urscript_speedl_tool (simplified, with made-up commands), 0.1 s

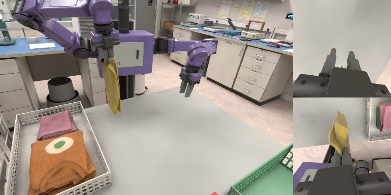R -146 231 669, 3 99 17, -87 11 -49, 7. L 217 402 746, -8 100 4, -49 -8 87, 30. Base. Camera 1319, 3 51 86, 100 -5 0

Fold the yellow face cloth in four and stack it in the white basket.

right: speedl(in_tool([-0.024, 0.105, -0.053, 0.01, -0.10, -0.08]), a=5)
right: rq_move(254)
left: speedl(in_tool([0.000, 0.000, 0.000, 0.00, 0.00, 0.00]), a=5)
left: rq_move(174)
set_base([0.000, 0.000, 0.00])
